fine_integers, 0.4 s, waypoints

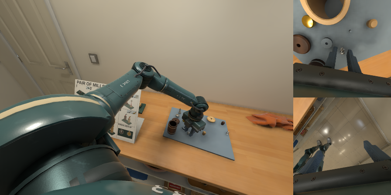R 390 -546 1254, 0 0 -100, 0 -100 0, 110. L 521 169 914, 0 0 -100, -26 -96 0, 26. Base. Head 47 37. Camera 89 63 1442, 55 58 -60, 73 -68 0
38981,-54567,125357,-31416,1,0,11000,52107,16889,91352,31109,-4159,38,2625,0,0,0,8186,6450

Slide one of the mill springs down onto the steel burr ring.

38996,-54545,125270,-31416,0,1,11000,52100,16877,91374,31128,-4250,-26,853,-8,12,0,8037,6403
